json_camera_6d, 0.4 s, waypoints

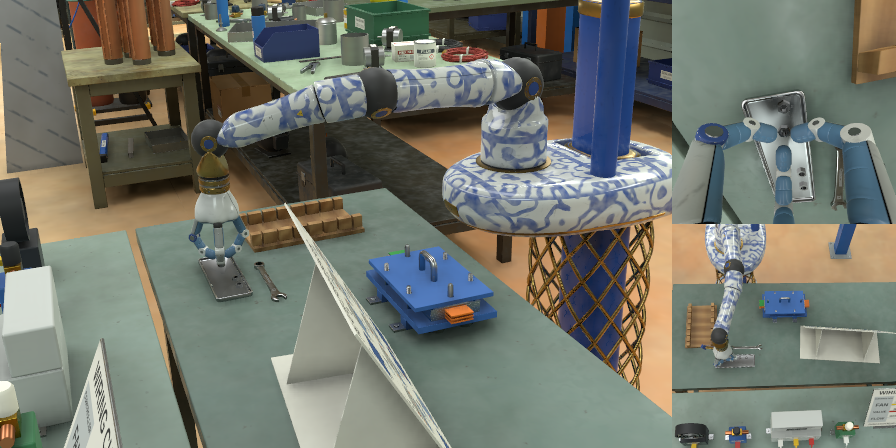R -232 71 1687, 3 93 37, 93 11 -35, 18, tips 0 -17 133, 15 8 132, -15 8 133. Base. Camera 703, -5 -93 -37
{"arm": {"position": [-0.232, 0.071, 1.687], "rotation": [0.364, -0.353, 0.862, 0.931, 0.112, -0.347], "gripper": 0.018, "thumb": [0.000, -0.017, 0.133], "index": [0.015, 0.008, 0.132], "middle": [-0.015, 0.008, 0.133]}, "base": [0.000, 0.000, 0.000]}

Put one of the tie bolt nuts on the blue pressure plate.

{"arm": {"position": [-0.232, 0.086, 1.692], "rotation": [0.364, -0.353, 0.862, 0.931, 0.112, -0.347], "gripper": 0.018, "thumb": [0.000, -0.017, 0.133], "index": [0.015, 0.009, 0.133], "middle": [-0.015, 0.008, 0.132]}, "base": [0.000, 0.000, 0.000]}
